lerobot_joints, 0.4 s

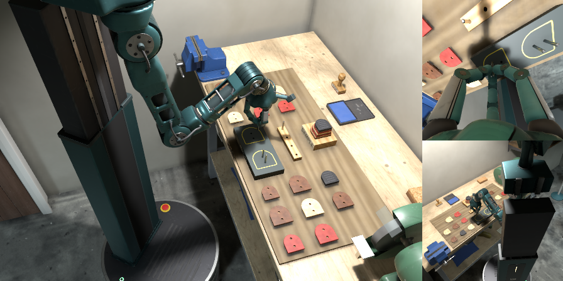R joints -44 4 123 17 -90 159, 313 268 947, 0 0 -100, -34 -94 0, 1, tips 0 -9 151, 8 4 151, -7 4 151. Torso joints 750. Base. Camera 550 -613 1870, -28 60 -75, 91 41 -1
{"j1.pos": -43.9, "j2.pos": 4.4, "j3.pos": 123.0, "j4.pos": 16.6, "j5.pos": -90.4, "j6.pos": 159.1, "grip.pos": 0, "thumb_x.pos": 0.0, "thumb_y.pos": -8.8, "thumb_z.pos": 151.0, "index_x.pos": 7.7, "index_y.pos": 4.4, "index_z.pos": 151.2, "middle_x.pos": -7.0, "middle_y.pos": 4.1, "middle_z.pos": 151.2, "t1.pos": 749.9, "forward.pos": 0.0, "left.pos": 0.0, "turn_left.pos": 0.0}

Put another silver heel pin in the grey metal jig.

{"j1.pos": -45.6, "j2.pos": 0.1, "j3.pos": 123.6, "j4.pos": 15.6, "j5.pos": -86.8, "j6.pos": 159.5, "grip.pos": 0, "thumb_x.pos": 0.0, "thumb_y.pos": 1.7, "thumb_z.pos": 145.2, "index_x.pos": -5.8, "index_y.pos": -4.1, "index_z.pos": 142.7, "middle_x.pos": 6.5, "middle_y.pos": -3.9, "middle_z.pos": 142.6, "t1.pos": 749.9, "forward.pos": -0.1, "left.pos": 0.0, "turn_left.pos": 0.0}
